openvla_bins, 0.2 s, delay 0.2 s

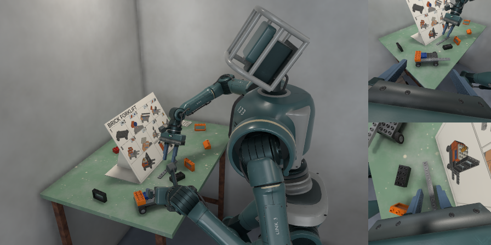R -69 167 1413, -18 98 4, -89 -18 42, 34. L -58 227 1002, -29 11 95, 96 6 28, 110. Base. Camera 802, -3 -90 -43

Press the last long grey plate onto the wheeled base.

125 135 126 128 128 128 79 128 128 128 128 128 128 255 128 128 128
